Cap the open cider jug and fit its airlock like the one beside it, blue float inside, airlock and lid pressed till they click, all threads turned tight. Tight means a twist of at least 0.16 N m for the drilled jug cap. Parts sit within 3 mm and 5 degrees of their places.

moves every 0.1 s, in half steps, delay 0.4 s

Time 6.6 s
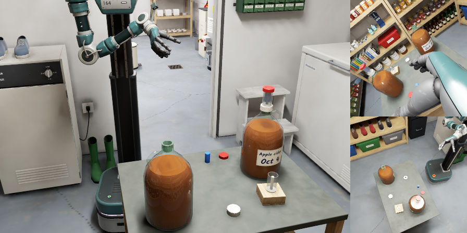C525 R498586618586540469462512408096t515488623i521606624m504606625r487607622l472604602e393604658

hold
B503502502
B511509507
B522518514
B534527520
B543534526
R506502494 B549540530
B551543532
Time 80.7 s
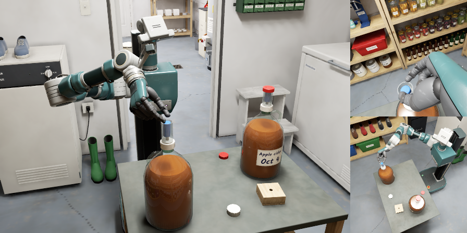C525 R491605473571567478470501405012t515527624i516565625m506544567r490542559l478541554e394608537

R469486513m500500505r500500502
R457484517m500500504r500500502l500500502
R457484517r500500502
R467488516m500500501l500499501
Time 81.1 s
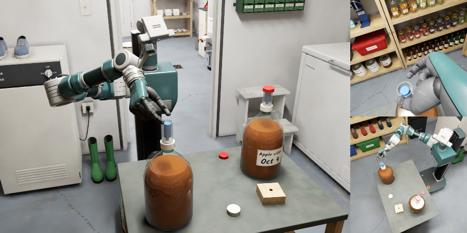C525 R490604473571567478470501405026t515519624i515575625m506544569r490541562l478541556e394608537

R482492510r500499501
Rr500499501
Rl501499501
hold
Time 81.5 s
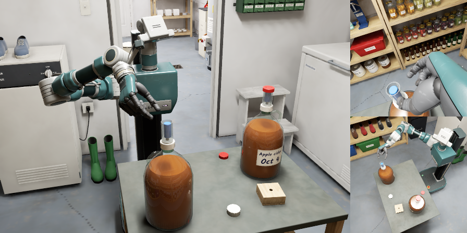C525 R482602476571567478469501405027t515518624i515576625m506544574r490541564l478541558e388609540

hold
R490498514500498500500t500497500i500503500
R482502527498494501500t500492500i500508500
R494522551498484501500t500490500i500509500e463516521
R519546567499474503500t500493500
R544562574499468503500
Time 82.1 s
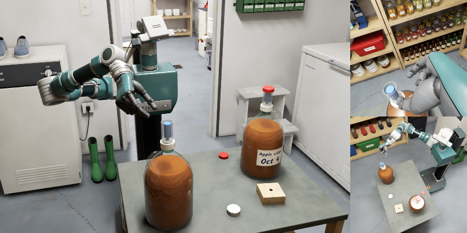C525 R480601477571567478470501405027t515518624i515576625m506544574r490540566l479539559e386609541

R555568572499466503500
R560570570501464502500
R562570570501464502500
R563570567499464503500
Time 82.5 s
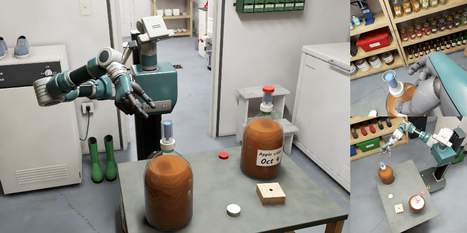C525 R479605485572567484479500402040t515509624i515585626m506544574r490540566l479539559e380611545

R565570566499464503500
R567570566499464503500e518522483
R567570566499466503500e527522480
R567570566499466503500
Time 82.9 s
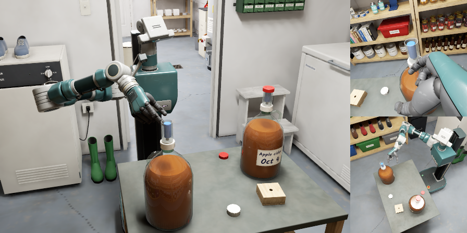C525 R491619500573568501503499400041t515508624i515585625m506544574r490540566l479539559e379618544

R566572564499466503500
R566572564499464503500
R566572564499464503500
R569572565499466503500
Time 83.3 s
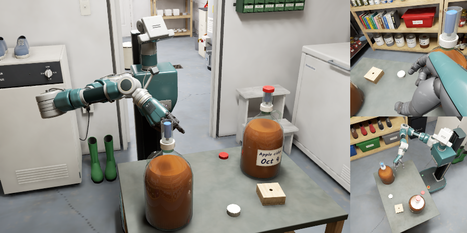C525 R503633513570570518527498404041t515508624i515585625m506544574r490540566l479539559e383622540

R568572563499466503500
R568572563501466502500e562536477
R566572564501466502500e567532479
R567574566499466503500
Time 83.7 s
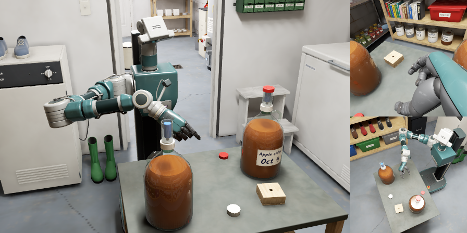C525 R516648526562571534549498413041t515508624i515585625m506544574r490540566l479539559e392629535

R566576564499466503500
R566572562498466501500
R563572561498466501500
R554566553498472501500
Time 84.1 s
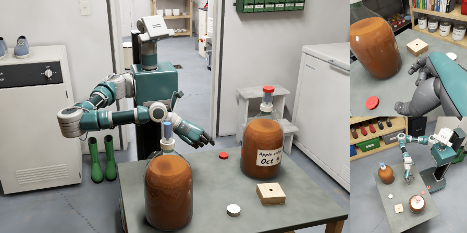C525 R529662539551572547568499427041t515508624i515585625m506544574r490540566l479539559e404636529

R545558546499480503500
R531544534
R519530523500496500500
R508514512
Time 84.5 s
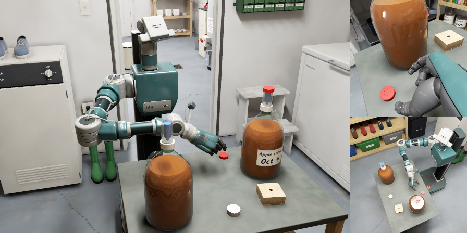C525 R542677552538573557584499445041t515508624i515585625m506544574r490540566l479539559e420644527

R504506505
hold
hold
hold
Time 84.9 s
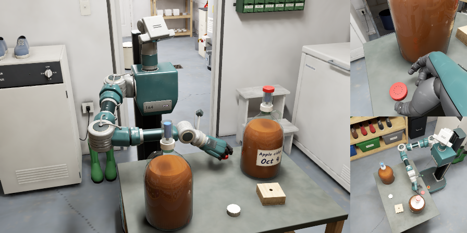C525 R548687559532573560589500454041t515508624i515585625m506544574r490540566l479539559e429650527

R502508506t500507500i500495500
R504516511
R506524517
R508526518t500504500i500495500
R508526518i500495500
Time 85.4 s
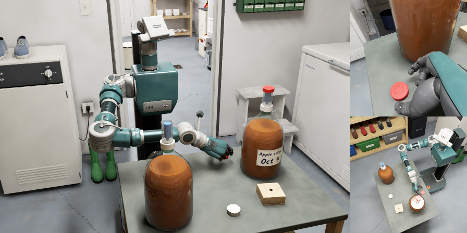C525 R549688559532573560589500454041t515508624i515585625m506544574r490540566l479539559e429650527

R507522514t500503500i500495500
R503512509t500504500i500495500
R502506506501502502500t500504500i500494500
Rt500504500i500494500
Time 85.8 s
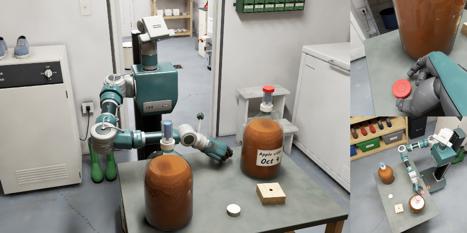C525 R549692562532573560589500454032t515515624i515580626m506544574r490540566l479539559e431653528

R501502502498500501500t500501500i500498500
Rt501506499i501494499m500500498r500500499l500500499
Rt501507498i501492498m500500497r500500497l501500497
Rt500509498i501491498m500500497
